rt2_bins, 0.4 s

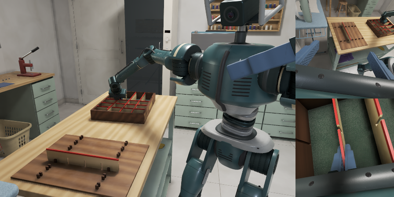R -55 -801 35, -51 -34 -79, -54 84 -1, 4. L 504 205 472, 6 -89 -45, -100 -7 0, 110. Base. Camera 837 311 523, -69 -65 -31, -69 72 0

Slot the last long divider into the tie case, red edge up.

0 128 128 123 128 128 128 254 128 128 128 128 128 128 0 128 128 128
